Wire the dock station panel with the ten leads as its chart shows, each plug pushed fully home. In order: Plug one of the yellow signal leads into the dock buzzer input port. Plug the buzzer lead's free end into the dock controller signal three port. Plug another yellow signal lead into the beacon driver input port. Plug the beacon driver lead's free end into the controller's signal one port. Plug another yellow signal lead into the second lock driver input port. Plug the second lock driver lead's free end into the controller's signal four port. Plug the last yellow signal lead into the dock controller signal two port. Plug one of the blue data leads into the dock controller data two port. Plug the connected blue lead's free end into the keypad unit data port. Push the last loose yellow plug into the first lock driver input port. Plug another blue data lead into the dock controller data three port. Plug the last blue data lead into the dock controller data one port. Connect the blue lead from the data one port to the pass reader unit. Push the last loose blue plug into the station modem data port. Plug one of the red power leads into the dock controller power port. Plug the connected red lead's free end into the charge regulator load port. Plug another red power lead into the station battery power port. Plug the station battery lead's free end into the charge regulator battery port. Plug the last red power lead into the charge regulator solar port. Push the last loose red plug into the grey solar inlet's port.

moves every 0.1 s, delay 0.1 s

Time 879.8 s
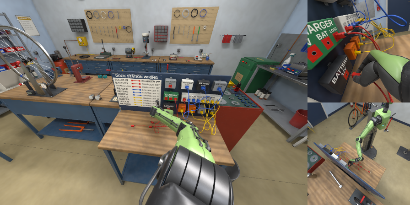C535 R532653426507566575599506486001t519536624i516559625m506545563r490543556e543606334 E440536

R501500502500496498500
R501500502500497499500
hold
Rt499513496i502486495
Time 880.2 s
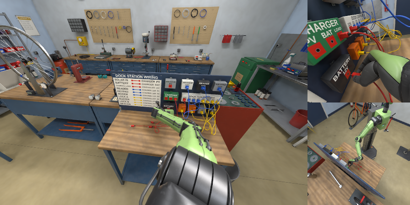C535 R533652427503566575600502494001t519536624i516559625m506545563r490543556e546605333 E440536

R499500500
hold
R500500500
R500500501499502501500
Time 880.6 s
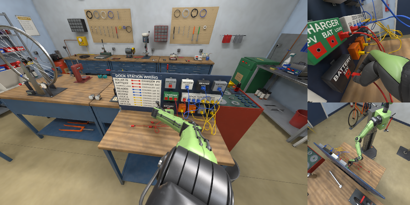C535 R532652427503566575600502494001t519536624i516559625m506545563r490543556e546605333 E440536

R500500503499503501500
R500499503499502501500
R500499503499502501500
R500500502
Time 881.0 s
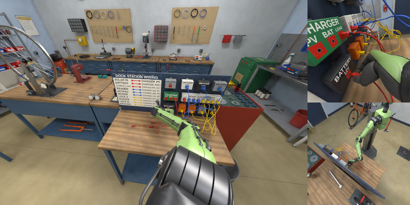C535 R533652428504567574600503491001t519536624i516559625m506545563r490543556e544605334 E440536

R500500502
hold
R500499502500500501500t498513496
R501500502
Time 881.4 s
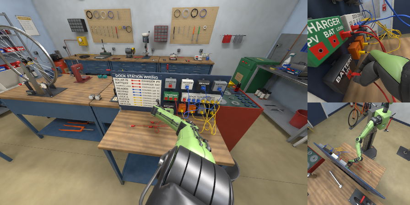C535 R533652429504567574599504490001t519536624i516559625m506545563r490543556e542605335 E440536

R501500502t499515495i503484494
R500500503t499513495i502485494
R500500503t500515495i503484494
Rt501518493i504481492
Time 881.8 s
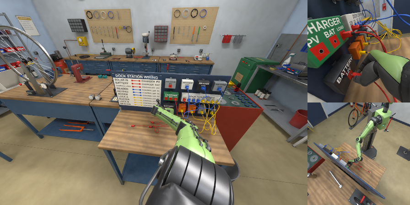C535 R533652430504567574599505490001t517536624i516559625m506545563r490543556e541605335 E440536

Rt501522491i504478491
Rt502525489i504475488
Rt502527487i503472486
Rt503530486i504469484
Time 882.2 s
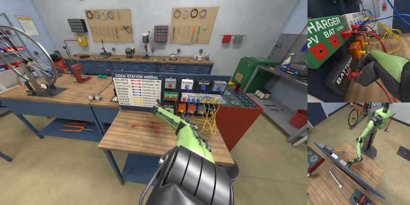C535 R533653430504568574599505490001t517536624i518559625m506545563r490543556e541605335 E440536

Ri506470484
hold
Rt504530485
R500500502501501501500
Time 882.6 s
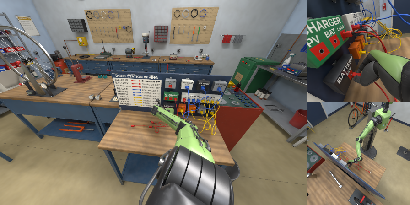C535 R533652430504568574599505490000t517536624i516559625m506545563r490543556e541605335 E440536

R499500502501502502500
R499500503500503502500
R500500504500504503500
R500500504500504503500
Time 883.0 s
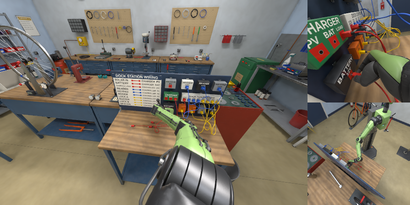C535 R533652430505567574599507487000t517537624i516559625m506545563r490543556e540605336 E440536

R500500504500504502500
R501501504500504502500
R501501504500504503500
R501501504500503502500
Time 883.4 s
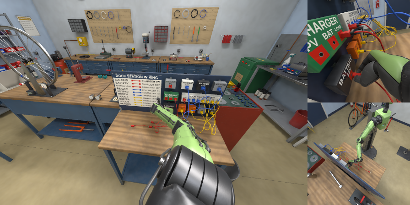C535 R533652431506567574598511482000t517537624i516559625m506545563r490543556e537605337 E440536

hold
hold
R502501504
R503501504501501501500
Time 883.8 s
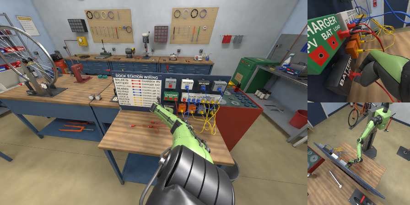C535 R533652431508568573597513478000t516537624i516559625m506545563r490543556e536605338 E440536

R503501505
R503501506500501501500
R503501507
R502501507500500501500
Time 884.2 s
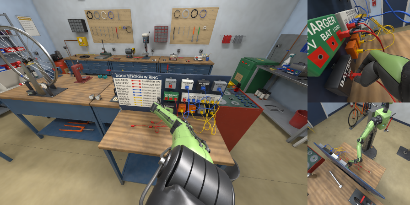C535 R533652432508567574596514477000t515537623i516559625m506545563r490543556e535605338 E440536

R502502507500501502500t508529486i506470485
R502502508
R502501508
R502502509501500501500t506529486
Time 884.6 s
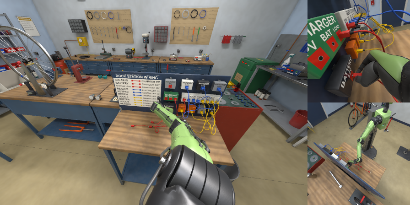C535 R533653433508568573596515476000t513538623i516560625m506545563r490543556e534605339 E440536

hold
R502502506500501501500
hold
hold
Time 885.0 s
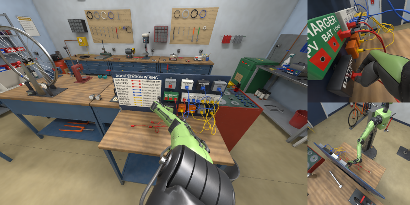C535 R533652434508568573595516475000t513538623i516560625m506545563r490543556e533604339 E440536

R501501503t504522491i504477490
R500500501500499499500t501508498i501492498
R500500501t500499500i499501500
Rt499498500i498502500
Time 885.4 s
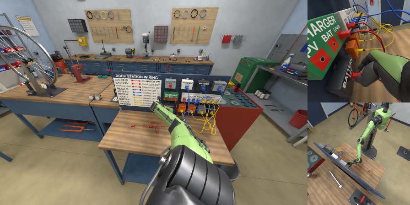C535 R533652433508568573595516475000t514537623i518560625m506545563r490543556e533605339 E440536

R500499500500500500500t500497500i499503500
R500498498500500499500t500496500i499503500
R499491492501501497500t501493501i499505500m500499505r500498504
R496483485502502495500t502494501i500503500m500499504r500497506
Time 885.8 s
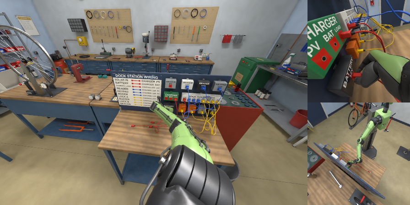C535 R533652432509567573596515475006t513534623i515564625m506545563r490543556e534604338 E440536

R490474478503500493500i500501500m500499507r500498508
R483469475503495492500
R474475483502486493500t501499500m500501504r500500504
R466485494500477495500t501497500i500502500m500501503
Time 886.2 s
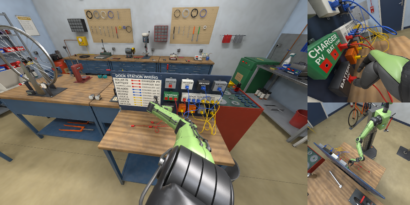C535 R529641424513563576597507477012t514528624i515567625m506543570r490540564e542604336 E440536

R461494496498474496500m500500502
R460500494497473496500m500500502
R460503491497472496500m500500502
R460504489498472497500t500499500
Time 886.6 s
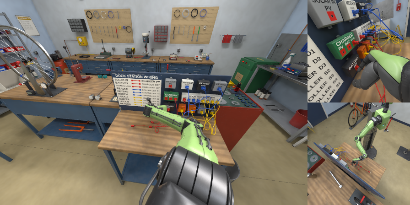C535 R512638420489565575599500514016t515525624i515569625m506544573r490540566e548602334 E440536

R460506488498472497500
R459509487498472497500
R460512486498472498500
R461514485498472499500
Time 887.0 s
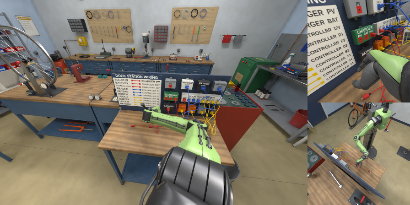C535 R494640415463568563584496554017t515525624i515569626m506544574r490540566e552602333 E440536

R461515484499472499500
R461515483500472500500
R462513481501472502500
R464514480502473503500
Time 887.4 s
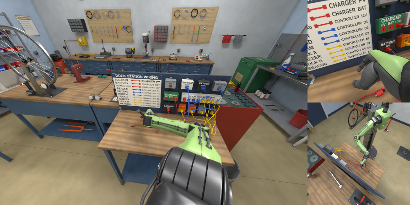C535 R476646407442570542555495584017t515525624i515569626m506544574r490540566e554605330 E440536

R470523484502477503500
R477532489502483503500
R486533494501490502500
R493528498500496501500
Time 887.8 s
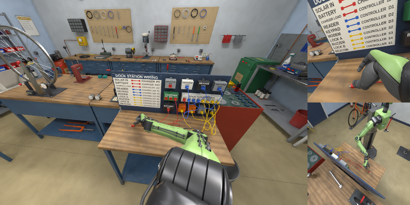C535 R462656399428566522523493597017t515525624i515569626m506544574r490540566e551613324 E440536

R497516500499499500500
hold
R500500500500500500500
hold
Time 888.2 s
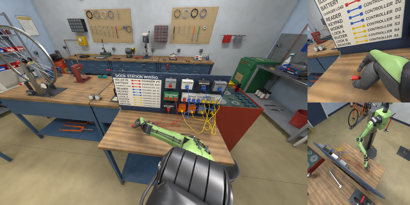C535 R460663399427566519520494598017t515525624i515569626m506544574r490540566e547618321 E440536

hold
R497503504
R493506509501500500500
R490509511501500500500
R490513512501500500500
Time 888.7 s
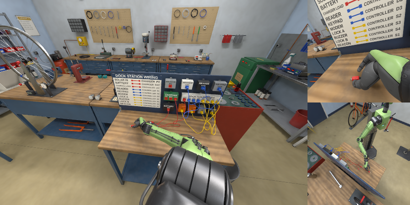C535 R458665401427565519520493598017t515525624i515569626m506544574r490540566e544620321 E440536

R492515509
R495514505
R498511503
R500509501
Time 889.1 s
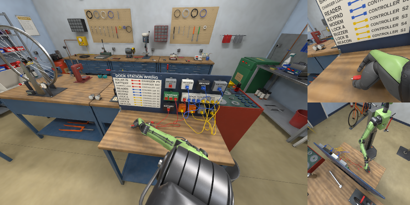C535 R455671404427565520520492598017t515525624i515569626m506544574r490540566e536624320 E440536

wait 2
Rt498499500
Rt497499500
Rt498502500i500497500
R500502501t498506499i500493499
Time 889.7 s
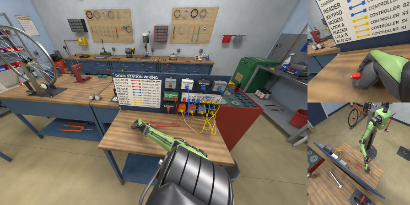C535 R455673405427565520519493598016t517525624i515569626m506544574r490540566e534624320 E440536

R500503501t499514497i501485496m500500497r500500497
R500503501500500499500t500523493i503478492
Rt500524491i504478491m500500497r500500497
Rt500522492m500500497r500500497
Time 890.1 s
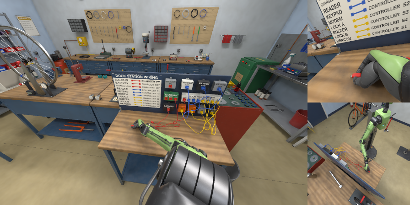C535 R455673405427565519519492598003t518534623i516558623m507544572r490540563e534624319 E440536

Ri504481492m500500497
Rt500522491i503480491m500500497r500500497
Rt500522491i500479491m500500497r500501497
Rm500500497
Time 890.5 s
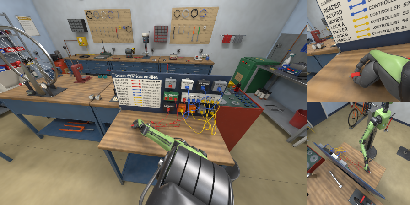C535 R455673405427566520519492598001t518535623i525557624m507544568r490540560e534624320 E440536

hold
Rt501523491i501477490m500500497r500501498
hold
R501498501
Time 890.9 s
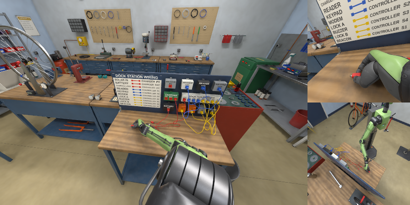C535 R455673405427565520519492598001t517535623i518558624m507544565r490541558e534624319 E440536

R500485501501501500500m500501499r500501499
R502470502501503500500t501519493i501482492
R508459502500507498500t500513496i499488496m500501499r499501499
R515457501498511496500
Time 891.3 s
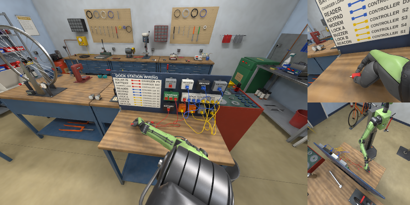C535 R455667405428566521521492597002t516535623i519558624m507545563r490543556e537622321 E440536

R521460502498515495500t501516495i500485495
R527465503498519495500t502519494i503482493
R533468505498521495500t502522492i504479491
R538468508500523494500t502524490i504477489
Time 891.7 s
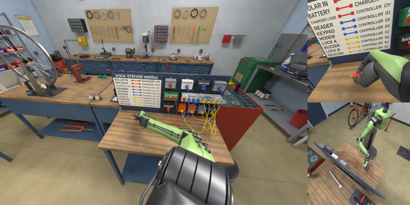C535 R465650407438571534542493591002t516535624i516558625m507545562r489543555e546613327 E440536

R544468511501526494500t503526489i504475488
R547470513503527495500
R548471513504527496500
R548472513504528497500
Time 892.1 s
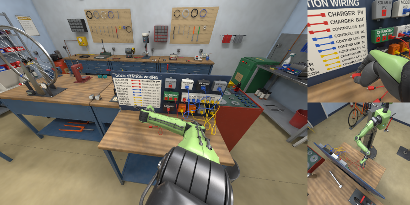C535 R484636412461574554571487569002t515535624i516558625m507545562r489543555e550603333 E440536

R547476512504528499500
R546481510505528501500
R545485509505528502500
R543489508504528503500
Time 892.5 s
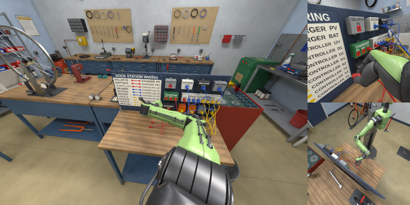C535 R505626418488570570592482534002t515535624i516558625m507545562r489543555e550597337 E440536

R541491505504528504500
R539492503505528505500
R537493502504527505500
R534496504503523504500t502523491i504479491
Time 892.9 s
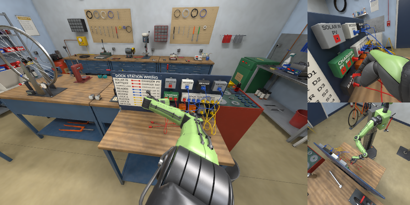C535 R524622421514566574599488492002t515535624i516558625m507545562r489543555e546596339 E440536

R524501512501513504500t502524490i504478490
R513504516500505504500t502521491i504480491
R505503510t502520492i503481492
Rt502521492i501480491
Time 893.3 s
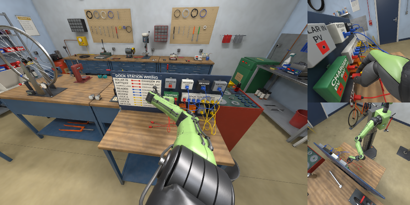C535 R535622425526566571595495470002t515535624i519558625m507545562r489543555e541595341 E440536

R500499499500500500500t503513496i499488495
Rt503511497i502490497
R500500500
Rt501512496
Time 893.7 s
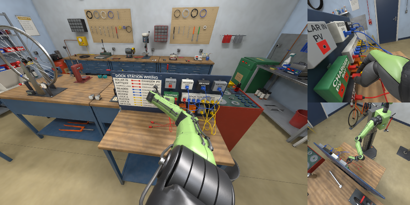C535 R535622426526566571595496470003t516534624i516558625m507545562r489543555e541595341 E440536

hold
hold
hold
hold
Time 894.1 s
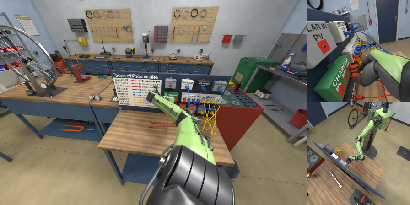C535 R535622426526566571595496470002t516535624i516559625m507545562r489543555e541595341 E440536

hold
hold
hold
hold
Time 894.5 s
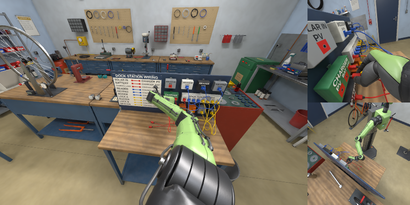C535 R535622426525566571595496470002t516535624i516559625m507545562r489543555e541595341 E440536

hold
hold
hold
hold
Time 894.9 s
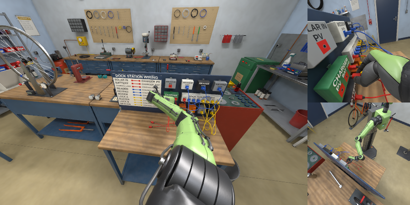C535 R535622426525566571595496470002t516535624i516559625m507545562r489543555e541595341 E440536

hold
hold
hold
hold
